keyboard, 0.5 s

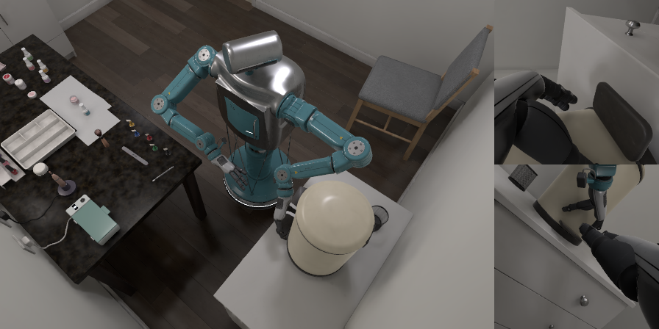R -71 1381 697, 31 87 -38, 54 -49 -69, 29, tips 55 104 74, 27 143 97, 4 153 101. L 162 1318 465, 52 77 -37, 58 0 82, 96, tips 15 12 123, 22 -104 125, 4 -106 125. Camera 2246, -1 87 49, 100 1 0

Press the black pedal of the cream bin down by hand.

L> d35 f1 s27
